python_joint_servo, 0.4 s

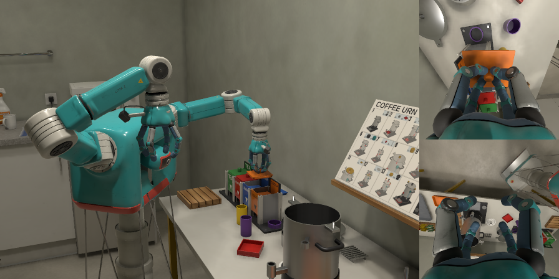R joints 110 99 -69 111 125 -114 -45, 313 -393 478, 0 0 -100, 0 100 0, 60, tips 0 -37 123, 36 0 123, 0 36 123, -36 0 123. L joints 85 64 -76 106 -83 86 -46, 451 246 241, 0 1 -100, -27 -96 -1, 12, tips 0 11 123, 12 0 122, 0 -14 123, -13 0 123. Torso joints 453. Base. Camera 770 -1400 784, -29 92 -24, 95 30 -2
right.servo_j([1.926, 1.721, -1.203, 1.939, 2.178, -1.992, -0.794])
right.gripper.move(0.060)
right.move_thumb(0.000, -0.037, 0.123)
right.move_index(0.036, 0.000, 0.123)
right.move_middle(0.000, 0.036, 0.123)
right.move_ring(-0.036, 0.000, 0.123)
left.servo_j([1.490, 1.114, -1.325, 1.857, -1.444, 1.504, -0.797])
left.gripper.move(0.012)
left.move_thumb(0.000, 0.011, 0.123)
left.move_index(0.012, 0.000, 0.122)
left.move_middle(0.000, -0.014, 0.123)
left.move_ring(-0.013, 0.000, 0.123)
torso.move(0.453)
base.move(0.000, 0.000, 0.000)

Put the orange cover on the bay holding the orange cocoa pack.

right.servo_j([1.926, 1.723, -1.202, 1.940, 2.178, -1.992, -0.794])
right.move_thumb(0.000, -0.037, 0.124)
right.move_index(0.037, 0.000, 0.123)
right.move_middle(0.000, 0.037, 0.123)
left.servo_j([1.454, 1.142, -1.314, 1.887, -1.475, 1.474, -1.041])
left.gripper.move(0.000)
left.move_thumb(-0.001, -0.004, 0.115)
left.move_index(-0.005, -0.002, 0.112)
left.move_middle(-0.005, 0.012, 0.107)
left.move_ring(0.014, -0.002, 0.105)
